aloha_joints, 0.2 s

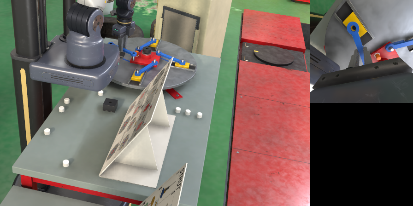R joints -72 36 122 2 22 -87, 145 273 106, -1 0 -100, 38 92 -1, 15. Torso joints 584. Base. Camera 546 -1459 1011, -11 82 -56, 98 19 9
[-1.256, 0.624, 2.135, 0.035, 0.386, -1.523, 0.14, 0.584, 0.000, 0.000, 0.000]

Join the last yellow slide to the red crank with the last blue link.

[-1.255, 0.636, 2.136, 0.037, 0.373, -1.526, 0.00, 0.585, 0.000, 0.000, 0.000]
